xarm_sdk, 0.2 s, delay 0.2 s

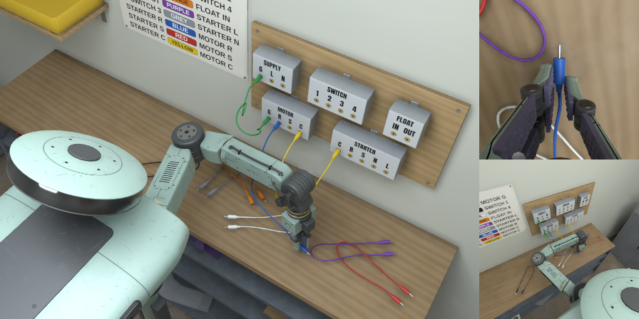R 557 -267 50, -3 -11 -99, -96 26 0, 11. Base. Camera -202 -593 1410, 52 37 -77, 56 -83 -1
arm.set_servo_cartesian([557.0, -267.1, 50.4, -179.8, -6.5, -105.3])
arm.set_gripper_position(75)
base.move(0.0, 0.0, 0.0)

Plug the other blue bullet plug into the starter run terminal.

arm.set_servo_cartesian([545.2, -268.8, 123.2, -179.4, -4.7, -74.4])
arm.set_gripper_position(0)
base.move(-0.1, 0.0, 0.0)
